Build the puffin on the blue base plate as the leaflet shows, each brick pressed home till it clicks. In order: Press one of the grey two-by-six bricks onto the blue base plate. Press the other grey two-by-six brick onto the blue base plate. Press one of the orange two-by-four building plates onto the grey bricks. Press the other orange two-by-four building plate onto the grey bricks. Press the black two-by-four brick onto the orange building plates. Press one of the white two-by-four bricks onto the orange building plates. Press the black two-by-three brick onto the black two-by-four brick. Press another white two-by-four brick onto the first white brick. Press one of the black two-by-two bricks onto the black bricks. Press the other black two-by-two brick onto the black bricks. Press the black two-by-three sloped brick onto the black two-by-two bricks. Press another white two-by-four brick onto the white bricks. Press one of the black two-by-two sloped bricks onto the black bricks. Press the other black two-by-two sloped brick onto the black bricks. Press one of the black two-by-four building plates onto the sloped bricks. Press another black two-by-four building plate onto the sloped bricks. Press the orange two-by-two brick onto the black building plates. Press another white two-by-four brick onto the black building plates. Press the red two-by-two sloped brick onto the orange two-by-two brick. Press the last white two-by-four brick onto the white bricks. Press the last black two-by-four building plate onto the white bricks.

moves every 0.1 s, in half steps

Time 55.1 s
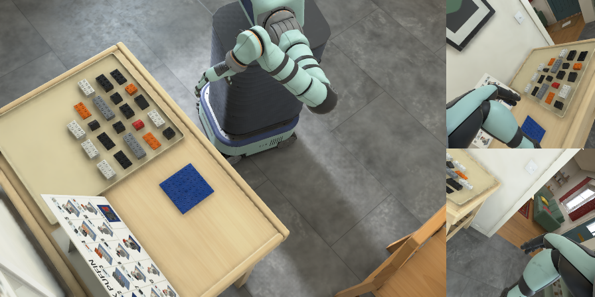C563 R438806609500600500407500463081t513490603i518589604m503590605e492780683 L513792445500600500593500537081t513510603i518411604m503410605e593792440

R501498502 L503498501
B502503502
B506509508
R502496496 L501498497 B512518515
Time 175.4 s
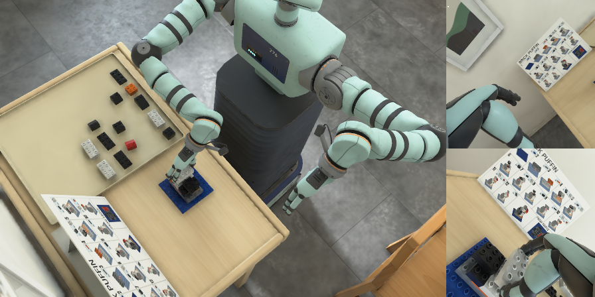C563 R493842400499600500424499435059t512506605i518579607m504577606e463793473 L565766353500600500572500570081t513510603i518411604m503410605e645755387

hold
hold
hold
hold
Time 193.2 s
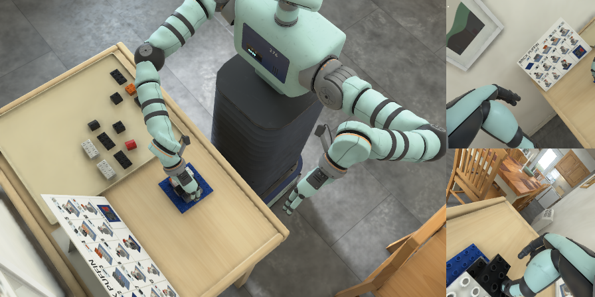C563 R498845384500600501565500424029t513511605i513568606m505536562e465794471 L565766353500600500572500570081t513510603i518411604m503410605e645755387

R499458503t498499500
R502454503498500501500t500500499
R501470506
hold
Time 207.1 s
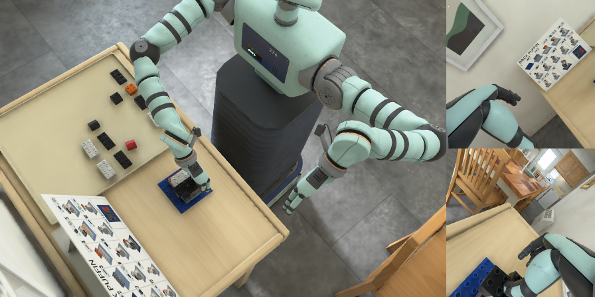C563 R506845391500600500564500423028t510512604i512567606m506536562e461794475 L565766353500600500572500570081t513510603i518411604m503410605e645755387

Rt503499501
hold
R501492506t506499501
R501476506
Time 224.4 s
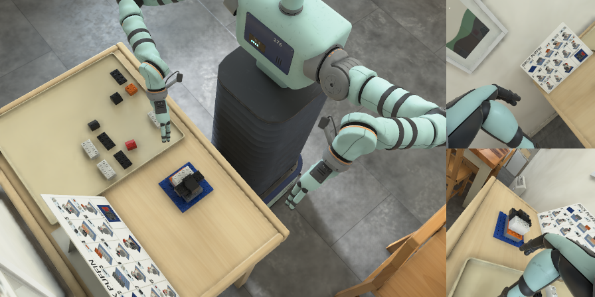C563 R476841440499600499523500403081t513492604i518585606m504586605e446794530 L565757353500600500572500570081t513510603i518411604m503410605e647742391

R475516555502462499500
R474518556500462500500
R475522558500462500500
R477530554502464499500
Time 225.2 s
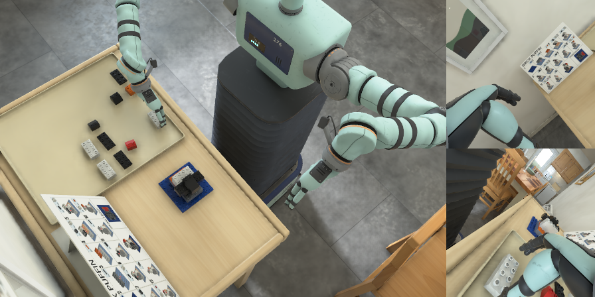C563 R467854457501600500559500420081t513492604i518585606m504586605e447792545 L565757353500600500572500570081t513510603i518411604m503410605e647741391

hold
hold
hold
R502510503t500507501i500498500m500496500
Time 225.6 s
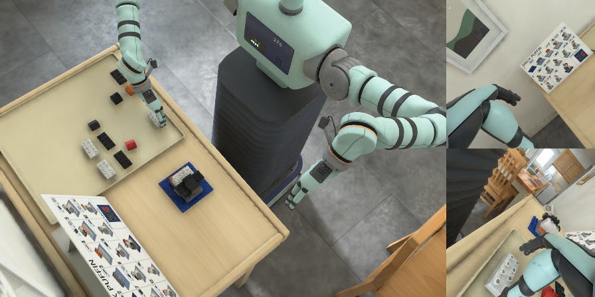C563 R467854457500600500560500420081t513492604i518585606m504586605e447792545 L565757353500600500572500570081t513510603i518411604m503410605e647741391

R504520502i500498500
R501524502i500499499m500496500
R501524502t500503500m500495500
R501516502t500503500
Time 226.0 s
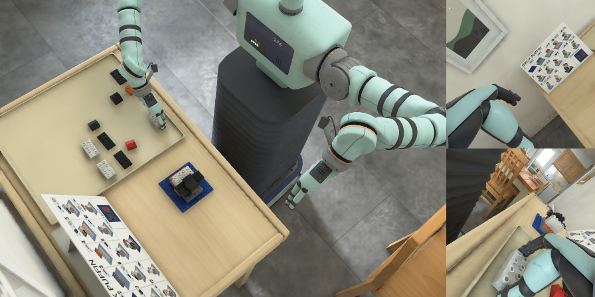C563 R468860457500600500560500420068t513499605i518580607m504580605e448796544 L565757353500600500572500570081t513510603i518411604m503410605e647741391

R501506502m500495500
Rt500503500i500508498m500495500
Rm500495500
Rt500502499m500495500
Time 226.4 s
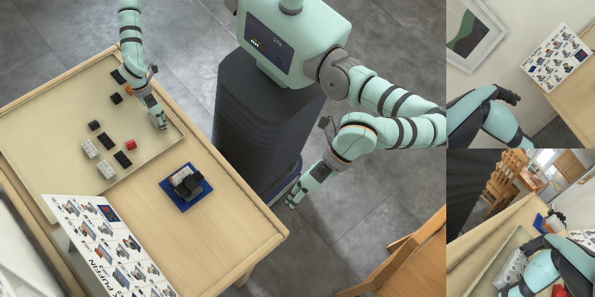C563 R468860457500600500560500420067t513502605i518586605m504576605e448796544 L565757353500600500572500570081t513510603i518411604m503410605e647741391

Rt500501500i500499500m500499500
Rt500508501i500494502m500498500
Rt500515500i500490502m500496499
Rt500516500i500491502m500495499
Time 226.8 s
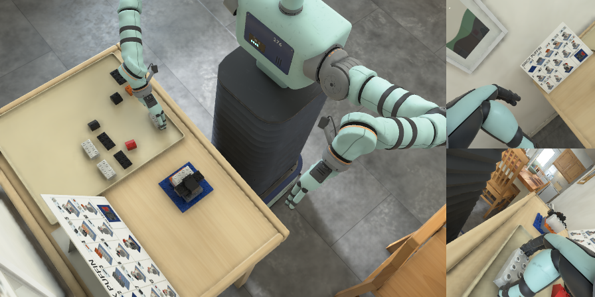C563 R468860457500600500560500420060t514506605i518579607m504577605e448796544 L565757353500600500572500570081t513510603i518411604m503410605e647741391

Ri500493501m500492499
Rt499513499m500489499
hold
hold
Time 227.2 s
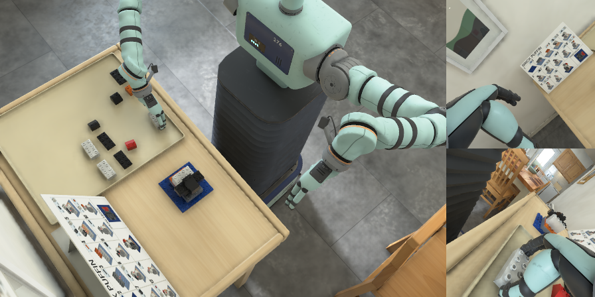C563 R468860457500600500560500420059t513505605i518578607m503576605e448796544 L565757353500600500572500570081t513510603i518411604m503410605e647741391

R501482502
R502464499500502500500
R505448490500512500500
R512440478499524498500
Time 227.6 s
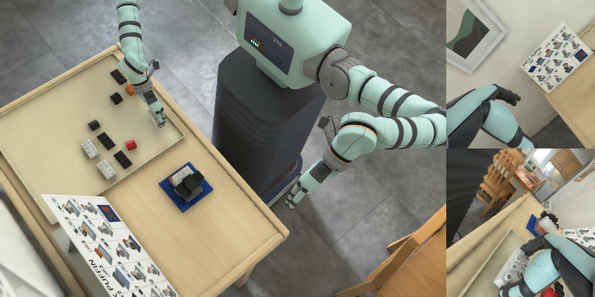C563 R468852456500600500554500416059t513505605i518578607m503576605e447793544 L565757353500600500572500570081t513510603i518411604m503410605e647741391

R517446466497532499500
R520456460498536501500
R522464456500536500500
R522470456500536500500
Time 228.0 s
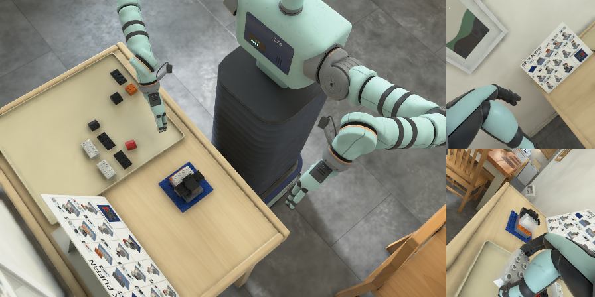C563 R473843446500600500530500405059t513505605i518578607m503576605e445790539 L565757353500600500572500570081t513510603i518411604m503410605e647741391

R521474459500536500500
R520474460497536499500
R520474460497536499500
R520476460500536500500
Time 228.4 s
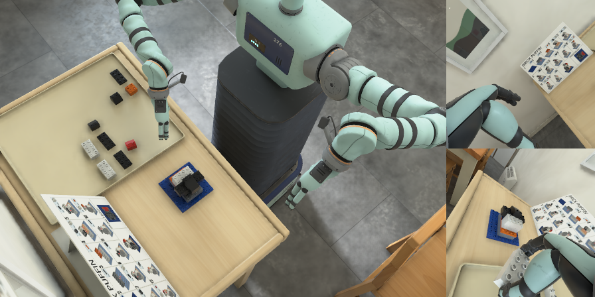C563 R477838436500600500503500400059t513505605i518578607m503576605e445792529 L565757353500600500572500570081t513510603i518411604m503410605e647741391

R521480459500538500500
R521482459498538501500
R521482459498536501500
R521484459500536500500
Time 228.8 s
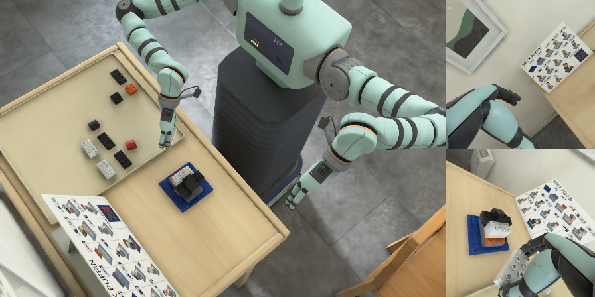C563 R481835427500600500474500403059t513505605i518578607m503576605e447795515 L565757353500600500572500570081t513510603i518411604m503410605e647741391

R521486459500536500500
R522488456498536501500
R524490455498536501500
R523492453498536501500
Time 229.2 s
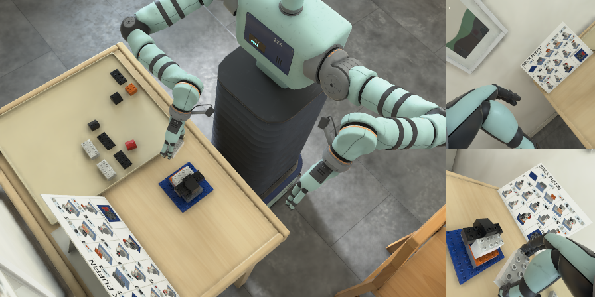C563 R486833416500600500448500414059t513505605i518578607m503576605e452795498 L565757353500600500572500570081t513510603i518411604m503410605e647741391

R523494450498536501500
R525494449500536500500
R525500449500534500500
R523510453498530501500
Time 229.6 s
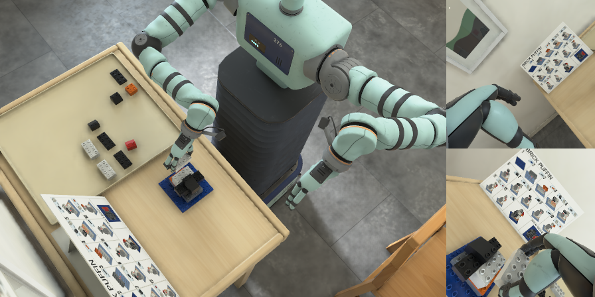C563 R492833404499600500427500431059t513505605i518578607m503576605e462795482 L565757353500600500572500570081t513510603i518411604m503410605e647741391

R516516469498518501500
R507518489
R503512501
R500502504497500499500
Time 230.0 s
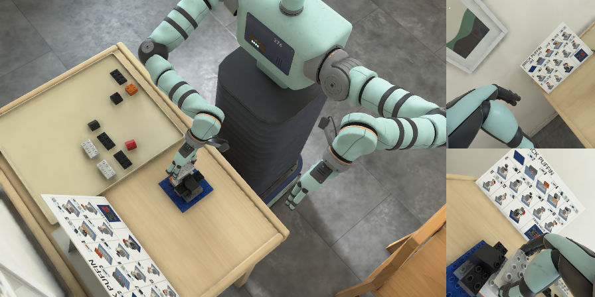C563 R493837401499600500424499435059t513505605i518578607m503576605e467796477 L565757353500600500572500570081t513510603i518411604m503410605e647741391

hold
hold
R498510501499496498500
R497522499498494497500
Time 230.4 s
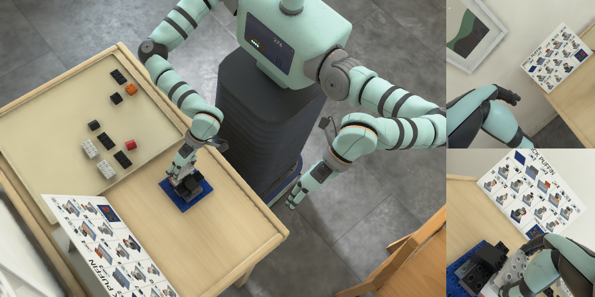C563 R493839400500600499425499434059t513505605i518578607m503576605e467797478 L565757353500600500572500570081t513510603i518411604m503410605e647741391

R497522502
R498518504
R499508503
R501500502
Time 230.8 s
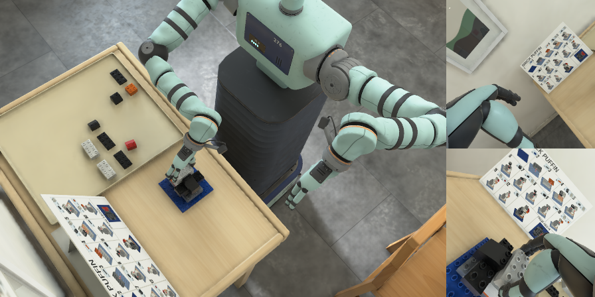C563 R493843400501600499426500433059t513505605i518578607m503576605e467799479 L565757353500600500572500570081t513510603i518411604m503410605e647741391

hold
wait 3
R500496504
R499496506
hold
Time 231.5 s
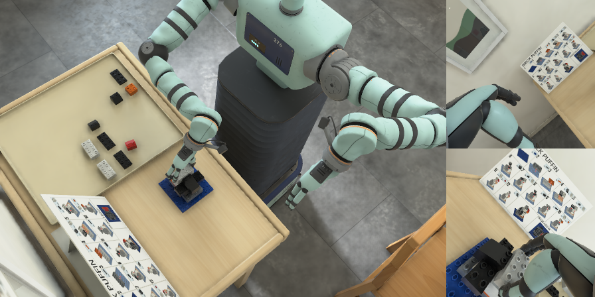C563 R493842400501600499426500433059t513505605i518578607m503576605e467799479 L565757353500600500572500570081t513510603i518411604m503410605e647741391

hold
Rt499514499i499497500m501491499
hold
R501496502
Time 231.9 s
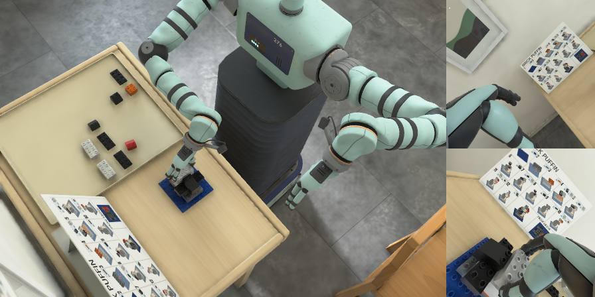C563 R493842400501600499426500433059t513505605i517578607m504576605e467799479 L565757353500600500572500570081t513510603i518411604m503410605e647741391

hold
R501500502
R501504502
hold
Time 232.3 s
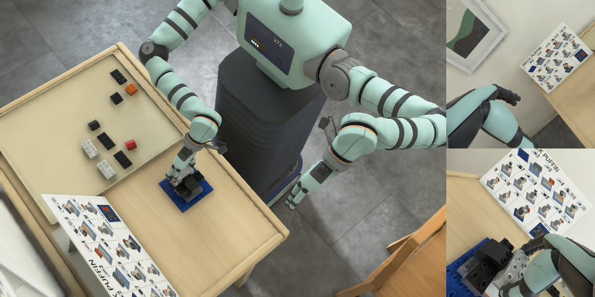C563 R493843400501600499426500433059t513506605i517578607m504577605e467799479 L565757353500600500572500570081t513510603i518411604m503410605e647741391

hold
hold
R500496504
R500492504
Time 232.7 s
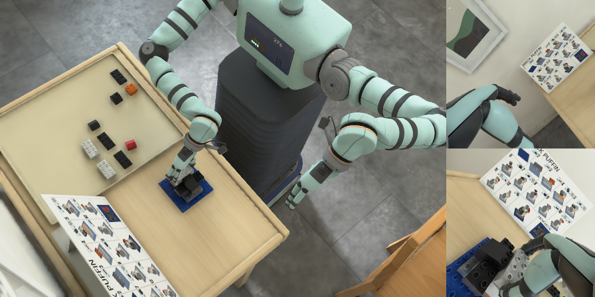C563 R493843400501600499426500433059t513506605i517578607m504577605e467799479 L565757353500600500572500570081t513510603i518411604m503410605e647741391

hold
R502498503
R502502503
R499502503
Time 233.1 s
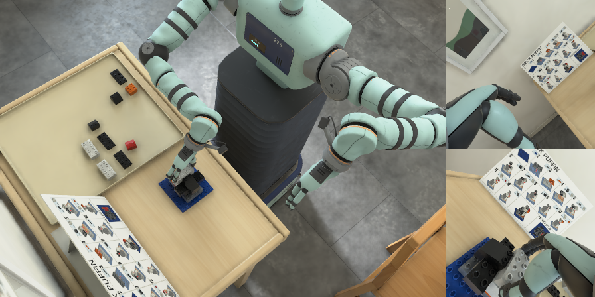C563 R493843400501600499426500433059t513506605i517578607m504577605e468800479 L565757353500600500572500570081t513510603i518411604m503410605e647741391

R499500503
hold
hold
R499504503t500523497i500490501m501487499
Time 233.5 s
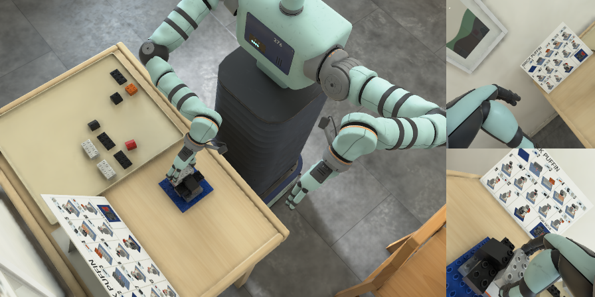C563 R493843400501600498426500433059t513506605i517578607m504577605e468800479 L565757353500600500572500570081t513510603i518411604m503410605e647741391

R499510503t501531495i500484501m500484498
R499514503t501532494
R499520503t501533493i500482499m500482498
R499524503
